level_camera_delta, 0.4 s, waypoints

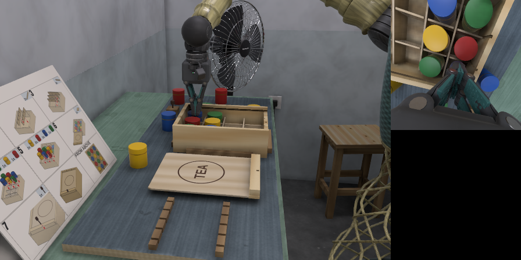R 2 372 1081, -1 100 0, -99 -1 16, 0. Base. Camera 469, 0 38 92, 100 1 0

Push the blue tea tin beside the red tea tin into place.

R502501498500500500501 B500500500
